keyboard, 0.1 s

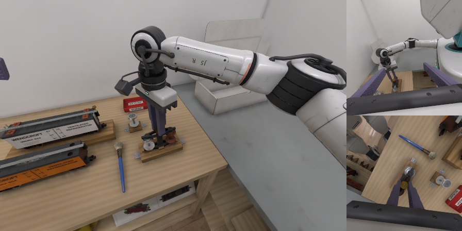R -50 335 309, 0 100 0, -68 0 74, 23. L -174 65 87, 83 32 46, 46 7 -88, 128. Base. Camera 450, 0 67 75, 100 0 0

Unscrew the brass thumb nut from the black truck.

R> q12 x23
